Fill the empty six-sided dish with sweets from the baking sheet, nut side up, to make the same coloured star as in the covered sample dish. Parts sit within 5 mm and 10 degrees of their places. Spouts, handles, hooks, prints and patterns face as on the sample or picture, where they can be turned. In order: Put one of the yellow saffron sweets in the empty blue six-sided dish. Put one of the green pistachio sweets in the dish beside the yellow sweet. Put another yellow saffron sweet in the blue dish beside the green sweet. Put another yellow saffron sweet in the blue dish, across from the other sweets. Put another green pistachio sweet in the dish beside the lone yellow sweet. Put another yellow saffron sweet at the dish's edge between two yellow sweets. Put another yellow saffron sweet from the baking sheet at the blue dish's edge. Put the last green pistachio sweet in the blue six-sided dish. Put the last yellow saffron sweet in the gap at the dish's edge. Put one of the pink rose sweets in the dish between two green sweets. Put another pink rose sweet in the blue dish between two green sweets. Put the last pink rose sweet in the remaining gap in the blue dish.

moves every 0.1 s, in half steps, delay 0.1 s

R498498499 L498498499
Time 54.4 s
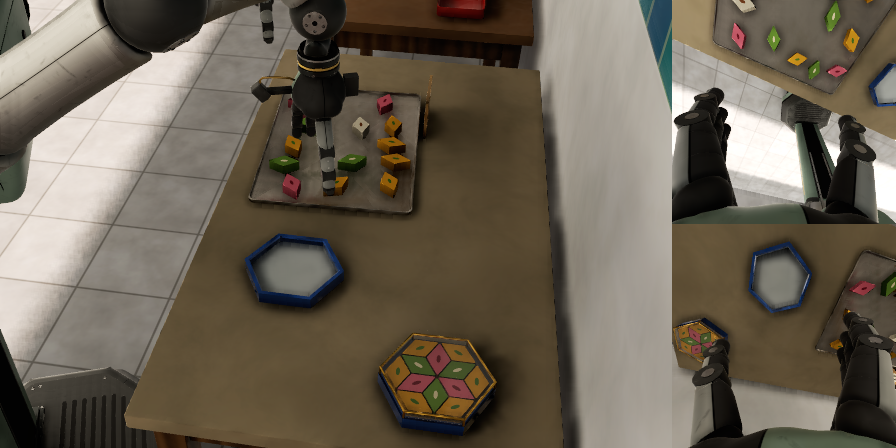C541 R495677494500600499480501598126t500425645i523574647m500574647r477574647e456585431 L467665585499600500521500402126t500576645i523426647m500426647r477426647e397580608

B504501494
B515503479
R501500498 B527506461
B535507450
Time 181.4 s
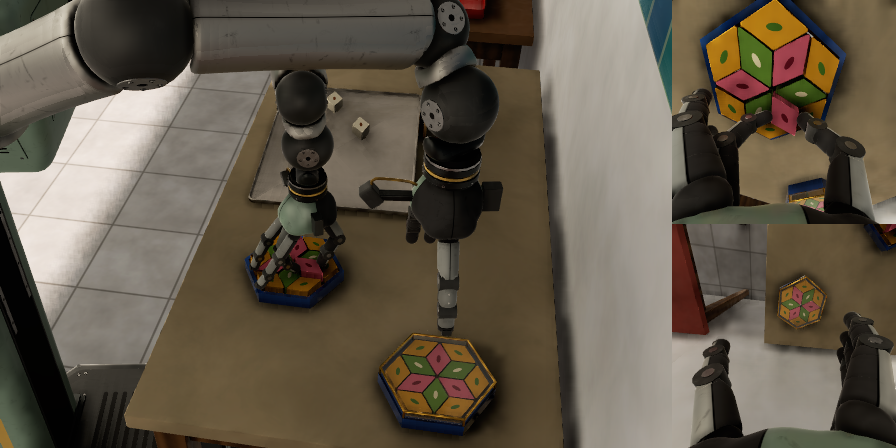C541 R532664416499600499497501600126t500425645i523574647m500574647r477574647e458578402 L490724484498600499593503536028t500524645i523416642m500479646r477412640e475619549

L496500501t500498499m500503499r500498499
L496502501t500499500m500501500r500499500
Lt500501500m500499500
hold
Lt500502500m500499500
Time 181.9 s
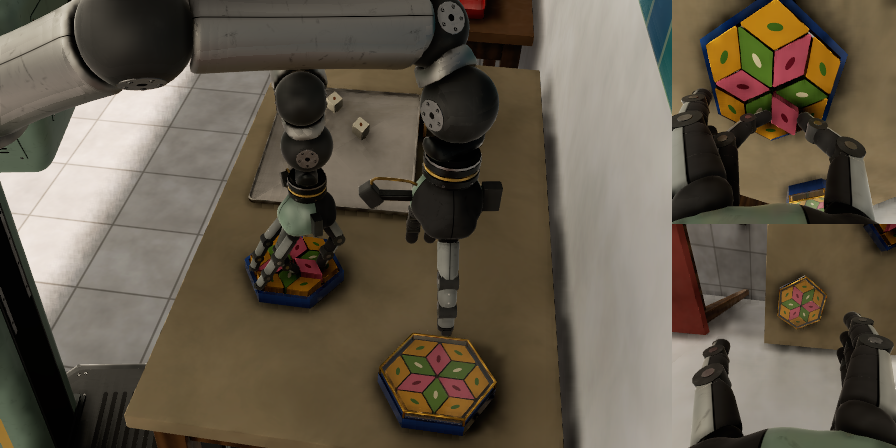C541 R532664416499600499497501600126t500425645i523574647m500574647r477574647e458578402 L490725484498600499593502536030t500525644i523416642m500477647r477412641e475620549

L499496502t500502500m500499500
L499484502t500506500i500499499m500495499r500498499
L499468502t500510501i500491494m500491500r500493495
L495454505t500512500i500486491m500488500r500491493
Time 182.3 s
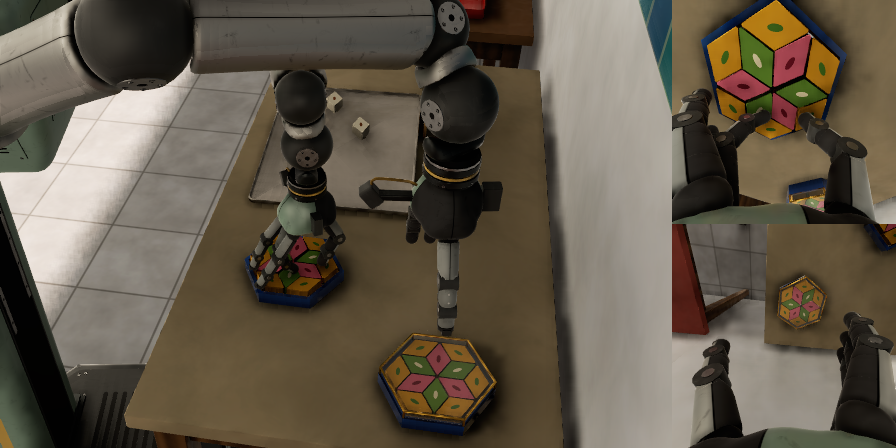C541 R532664416499600499497500600126t500425645i523574647m500574647r477574647e458578403 L490723484498600499593503536035t500528645i523415641m500475646r477412641e475618550

L493444512t500513500i500486491m500487500r500493495
L485440521t500513500i500490493m500487500r500492494
L480442528t500513500i500495496m500488500r500493494e494448524
L476444535t500513500i500497498m500488500r500495495e490436532
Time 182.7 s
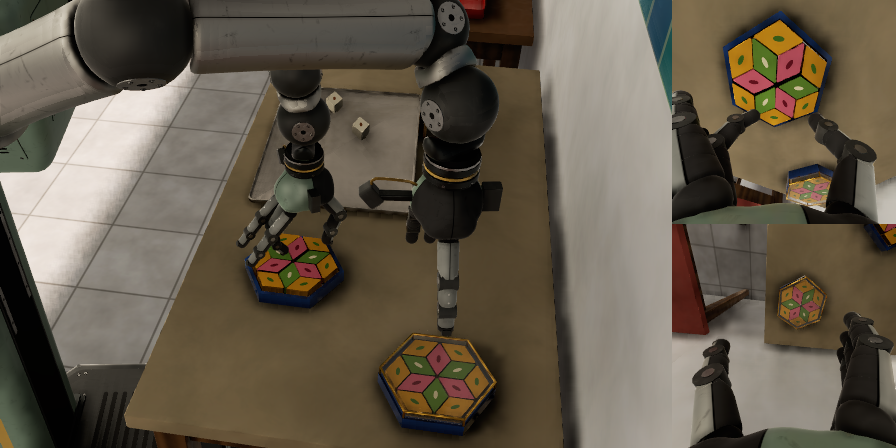C541 R532664416499600499497500600126t500425645i523574647m500574647r477574647e458578402 L488711487498600499593502536064t500542645i523400631m500460647r477402633e474609555

L475452538m500491500r500496496e490452532
L476466535t500505500
L480474528r500496496
L487484520i500499499
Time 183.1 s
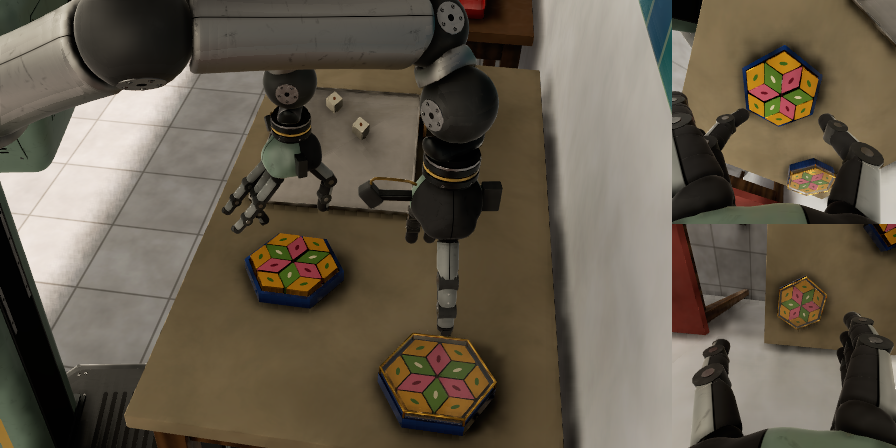C541 R532663416499600499497500600126t500425645i523574647m500574647r477574647e458578403 L483702494498600499593502536084t500551645i523398630m500450647r477402633e472601563

L493490512
L495496505
hold
Lr500496496
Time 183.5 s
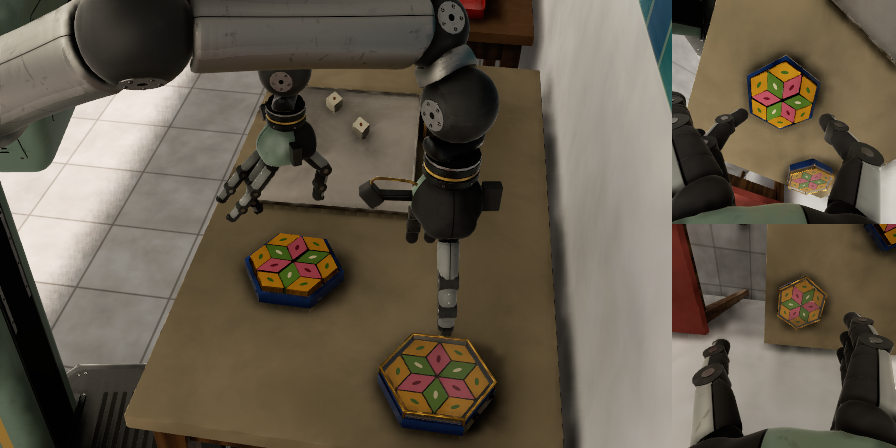C541 R532664416499600499497501600126t500425645i523574647m500574647r477574647e458578402 L482700496498600499593502536084t500551645i523397629m500450647r477402633e472600564

hold
hold
hold
Lr500496496
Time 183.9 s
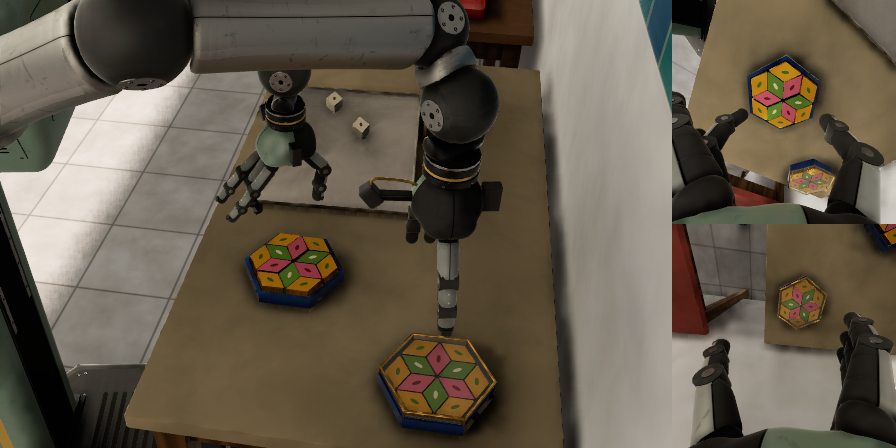C541 R532664416499600499497501600126t500425645i523574647m500574647r477574647e458578402 L482700496498600499593503536084t500551645i523397629m500450647r477402633e472600564

hold
hold
hold
Lr500496496
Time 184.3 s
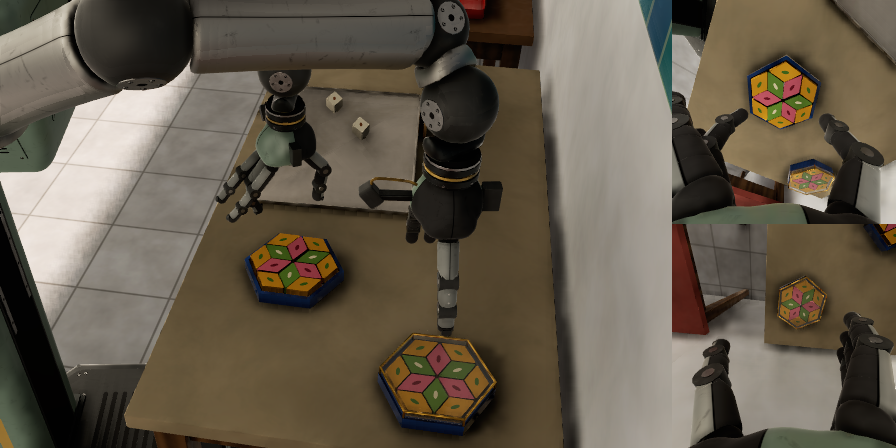C541 R532664416499600499497501600126t500425645i523574647m500574647r477574647e458578402 L482700496498600499593503536084t500551645i523397629m500450647r477402634e472600564

hold
hold
hold
hold
Lr500496497
hold
hold
Lr500496496
hold
Lr500496497
hold
hold
Lr500499499
done
